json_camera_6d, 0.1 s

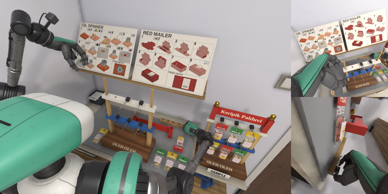R 317 213 1079, 30 -10 95, -93 -23 27, 16, tips 15 25 125, 15 69 126, 7 43 74, -10 40 66, -21 39 60. L -274 -135 634, 37 80 47, -25 57 -78, 43, tips 15 -18 125, 24 -76 126, 7 -76 126, -10 -40 66, -21 -39 59. Base. Camera 841, 3 -81 -59
{"right": {"position": [0.317, 0.213, 1.079], "rotation": [-0.194, 0.968, 0.158, -0.934, -0.232, 0.272], "gripper": 0.016, "thumb": [0.015, 0.025, 0.125], "index": [0.015, 0.069, 0.126], "middle": [0.007, 0.043, 0.074], "ring": [-0.010, 0.040, 0.066], "little": [-0.021, 0.039, 0.060]}, "left": {"position": [-0.274, -0.135, 0.634], "rotation": [0.896, -0.174, -0.408, -0.246, 0.570, -0.784], "gripper": 0.043, "thumb": [0.015, -0.018, 0.125], "index": [0.024, -0.076, 0.126], "middle": [0.007, -0.076, 0.126], "ring": [-0.010, -0.040, 0.066], "little": [-0.021, -0.039, 0.059]}, "base": [0.000, 0.000, 0.000]}

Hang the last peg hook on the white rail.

{"right": {"position": [0.317, 0.214, 1.079], "rotation": [-0.195, 0.968, 0.157, -0.934, -0.232, 0.272], "gripper": 0.012, "thumb": [0.015, 0.029, 0.125], "index": [0.015, 0.064, 0.126], "middle": [0.007, 0.043, 0.074], "ring": [-0.010, 0.041, 0.065], "little": [-0.021, 0.039, 0.060]}, "left": {"position": [-0.274, -0.135, 0.634], "rotation": [0.896, -0.174, -0.408, -0.246, 0.570, -0.784], "gripper": 0.043, "thumb": [0.015, -0.018, 0.125], "index": [0.024, -0.075, 0.126], "middle": [0.007, -0.076, 0.126], "ring": [-0.010, -0.040, 0.065], "little": [-0.021, -0.039, 0.060]}, "base": [0.000, 0.000, 0.000]}
